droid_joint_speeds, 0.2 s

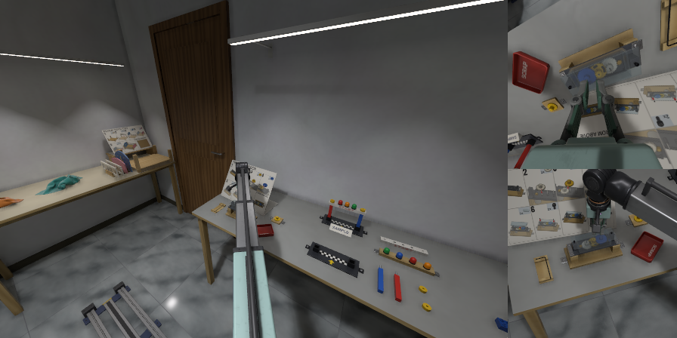R joints 52 98 204 204 0 -98 59, 580 -676 132, 0 0 -100, 94 -35 0, 13. Torso joints 506. Camera 5 92 771, 49 -77 -40, -84 -54 0

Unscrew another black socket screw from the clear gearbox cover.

[0.05, 0.01, -0.018, -0.018, 0.00, -0.01, 2.02, 0.86, 0.000]
